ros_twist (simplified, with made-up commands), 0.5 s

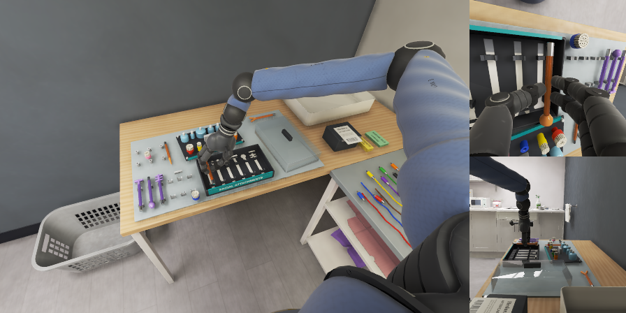R 710 -166 72, 2 40 -92, 6 91 40, 6, tips 0 -14 177, 15 14 178, -15 15 178. Camera 131 -37 759, 63 -26 -73, -38 -93 0

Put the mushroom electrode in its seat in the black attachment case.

twist: {linear: {x: 0.000, y: 0.002, z: -0.046}, angular: {x: 0.00, y: 0.00, z: 0.00}}
gripper: {position: 0.000}
thumb: {thumb_x: 0.000, thumb_y: 0.000, thumb_z: 0.000}
index: {index_x: 0.000, index_y: 0.000, index_z: 0.000}
middle: {middle_x: 0.000, middle_y: 0.000, middle_z: 0.000}
